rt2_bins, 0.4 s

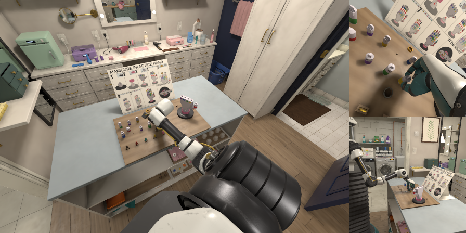R 505 -408 44, 0 0 -100, 94 -34 0, 7, tips 15 31 124, 15 62 125, 7 43 74, -10 40 66, -22 39 60. Base. Head -48 46. Camera 55 -64 677, 45 -52 -73, -74 -67 1

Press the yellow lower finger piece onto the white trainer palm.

0 128 128 128 128 128 128 255 130 147 120 131 110 119 128 128 124 128 128 124 129 128 125 128 128 128 128 128
